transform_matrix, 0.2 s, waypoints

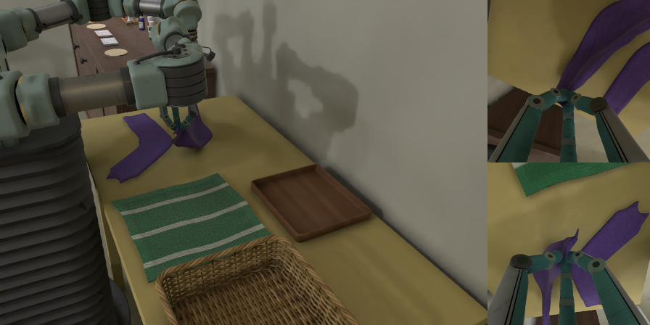R 471 2 109, 0 0 -100, -76 65 0, 4, tips 0 -19 143, 6 -2 146, -3 -3 146. L 596 253 109, 0 0 -100, -49 -87 0, 0, tips 0 4 147, 8 -2 146, -6 -4 147. Base. Camera 191 -984 634, 37 76 -53, 91 -42 3
right matrix: -0.654 -0.757 0.004 0.471 -0.757 0.654 0.000 0.002 -0.003 -0.003 -1.000 0.109; gripper: 0.004; thumb: 0.000 -0.019 0.143; index: 0.006 -0.002 0.146; middle: -0.003 -0.003 0.146
left matrix: 0.874 -0.486 0.004 0.596 -0.486 -0.874 -0.001 0.253 0.004 0.000 -1.000 0.109; gripper: 0.000; thumb: 0.000 0.004 0.147; index: 0.008 -0.002 0.146; middle: -0.006 -0.004 0.147
base: 0.000 0.000 0.000

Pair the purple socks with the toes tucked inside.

right matrix: -0.585 -0.811 0.002 0.450 -0.811 0.585 -0.001 -0.024 0.000 -0.002 -1.000 0.162; gripper: 0.025; thumb: 0.000 -0.006 0.137; index: -0.023 -0.013 0.125; middle: 0.025 -0.014 0.124
left matrix: 0.913 -0.408 0.003 0.554 -0.408 -0.913 -0.002 0.233 0.003 0.001 -1.000 0.162; gripper: 0.027; thumb: 0.000 -0.018 0.132; index: -0.019 0.011 0.126; middle: 0.021 0.012 0.125
